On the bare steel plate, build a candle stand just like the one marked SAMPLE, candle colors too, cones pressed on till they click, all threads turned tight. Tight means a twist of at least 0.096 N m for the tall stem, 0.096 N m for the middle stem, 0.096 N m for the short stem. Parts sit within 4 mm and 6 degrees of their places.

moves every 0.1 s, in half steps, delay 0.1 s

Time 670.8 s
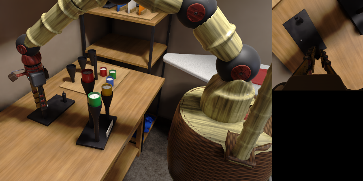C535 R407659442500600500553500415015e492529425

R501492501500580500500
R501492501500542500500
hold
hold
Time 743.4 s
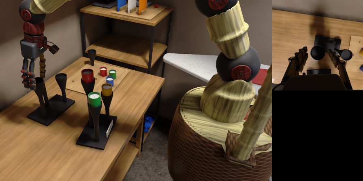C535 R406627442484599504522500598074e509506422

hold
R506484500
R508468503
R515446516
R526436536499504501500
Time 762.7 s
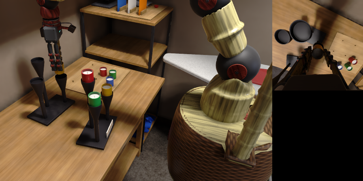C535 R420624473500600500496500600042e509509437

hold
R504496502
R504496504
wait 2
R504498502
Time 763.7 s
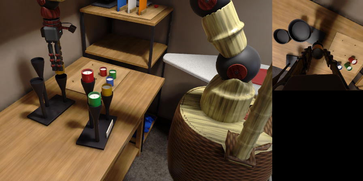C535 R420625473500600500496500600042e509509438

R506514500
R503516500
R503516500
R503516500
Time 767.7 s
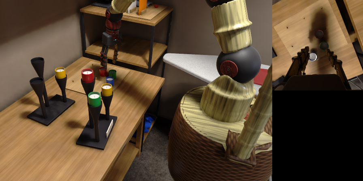C535 R472651530489599510573501568062e532510464

R520538525504512502500
R508524512
R504514504503502500500
R501504501
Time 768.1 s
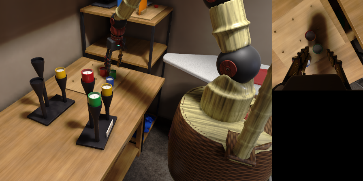C535 R476658535489599513578501562062e532515469

hold
hold
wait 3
R500496494
hold
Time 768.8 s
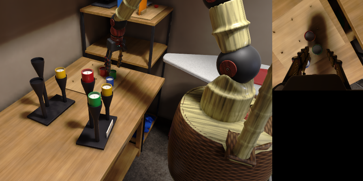C535 R476659535489599513578500562062e532515470

R500496494
hold
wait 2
R500510500
R500524500
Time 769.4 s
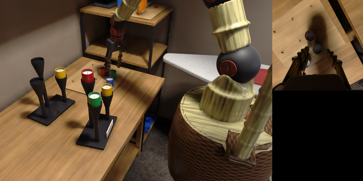C535 R476659535489599513578500562062e532515470

R499536501
R497536503500500500471
R497530503
R499520501
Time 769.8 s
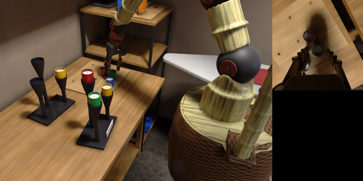C535 R476666536490599513578500562062e530520472

R500508500
hold
hold
hold
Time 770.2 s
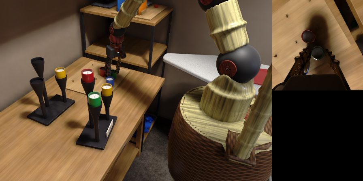C535 R475669536490599513578500562047e529522473

hold
hold
hold
R502484496
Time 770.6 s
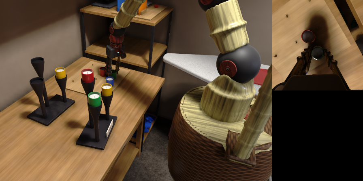C535 R475669536490599513578500562042e529522473

R500468494
R496444481
R493426463500498500500
R481410436500494500500
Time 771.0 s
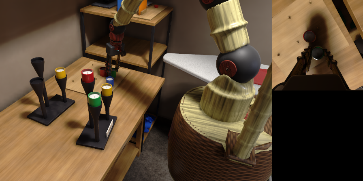C535 R475664535489599513578500562042e530519471

R471406413500492500500
R461412397499490499500
R456420391499490499500
R449426389499490499500
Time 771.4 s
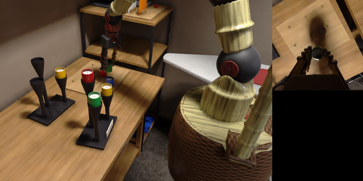C535 R468645517489598513575500567042e532503454

R446430389499488499500
R442434387497486500500
R438438386497486500500
R432440388499486501500
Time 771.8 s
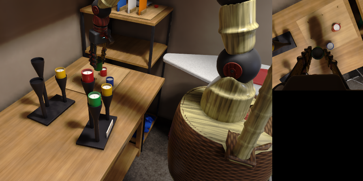C535 R458634499488599512570499572042e532497444

R428442390499486501500
R425446392499486501500
R420448394497488500500
R416450398497488500500
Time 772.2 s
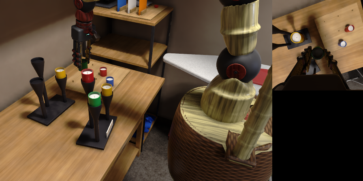C535 R444622477487598511563499578042e531493432

R412452399499488501500
R409456405499488501500
R409462407499490501500
R415470420499492501500
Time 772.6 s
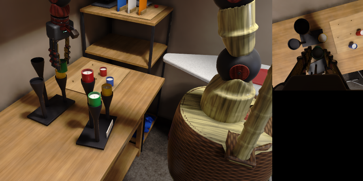C535 R426614457487599510556499583042e524494424

R426482435499494501500
R445492455
R461502470499498501500
R479506484500498503500
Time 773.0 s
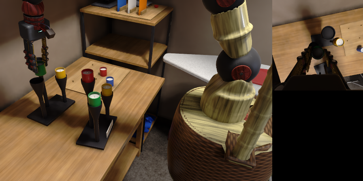C535 R410610444487599509553499585042e515499420

R492506494
R500504500
hold
hold
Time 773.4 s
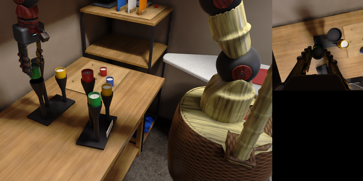C535 R407612441486599509552500585042e513500419

hold
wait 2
R506494503
R505494506
hold
